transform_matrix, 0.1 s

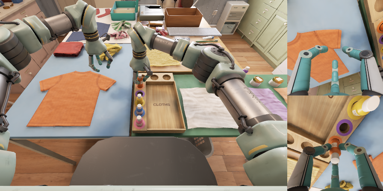R 578 19 88, 2 0 -100, 0 100 0, 24, tips 0 -19 146, 17 10 146, -18 11 146. L 625 220 140, 0 0 -100, -1 -100 0, 44, tips 0 30 147, 26 -15 147, -26 -15 147. Base. Head 0 52. Camera 103 1 555, 62 0 -79, 0 -100 0
right matrix: -1.000 0.000 0.019 0.578 0.000 1.000 0.002 0.019 -0.019 0.002 -1.000 0.088; gripper: 0.024; thumb: 0.000 -0.019 0.146; index: 0.017 0.010 0.146; middle: -0.018 0.011 0.146
left matrix: 1.000 -0.011 0.003 0.625 -0.011 -1.000 -0.002 0.220 0.003 0.002 -1.000 0.140; gripper: 0.044; thumb: 0.000 0.030 0.147; index: 0.026 -0.015 0.147; middle: -0.026 -0.015 0.147
base: 0.000 0.000 0.000
head: 0.001 0.900

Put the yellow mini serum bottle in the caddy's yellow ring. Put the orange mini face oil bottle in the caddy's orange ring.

right matrix: -1.000 0.000 0.019 0.579 0.000 1.000 0.002 0.020 -0.019 0.002 -1.000 0.083; gripper: 0.010; thumb: 0.000 -0.008 0.141; index: 0.002 0.002 0.138; middle: -0.002 0.001 0.137
left thumb: 0.000 0.031 0.147; index: 0.027 -0.015 0.147; middle: -0.027 -0.015 0.147
